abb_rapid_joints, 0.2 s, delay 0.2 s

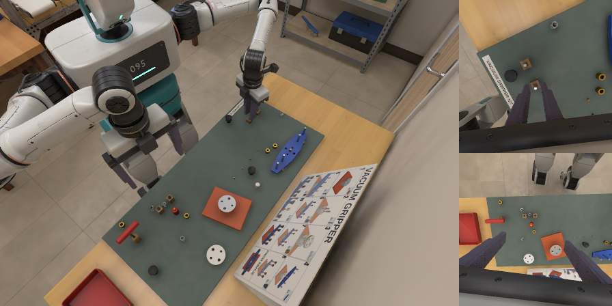R joints 112 32 -80 96 -68 109 -111, 419 -135 298, 0 0 -100, 0 100 0, 128. L joints 98 76 -104 133 -93 84 -38, 323 300 57, 0 0 -100, 100 -9 0, 24. Torso joints 338. Base. Camera 774 -196 863, -39 33 -86, 67 74 -2
T_ROB_R: MoveAbsJ [112.3,32.3,-79.6,95.6,-67.9,109.4,-111.0], vmax, fine, tool0;
T_ROB_R: g_MoveTo 128.0;
T_ROB_L: MoveAbsJ [97.5,76.0,-104.2,132.7,-93.4,83.9,-38.4], vmax, fine, tool0;
T_ROB_L: g_MoveTo 24.3;
Set_torso [337.8];
Set_base [0.0,0.0,0.0];

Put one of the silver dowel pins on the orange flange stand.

T_ROB_L: MoveAbsJ [96.2,75.9,-104.9,132.5,-94.9,82.6,-38.3], vmax, fine, tool0;
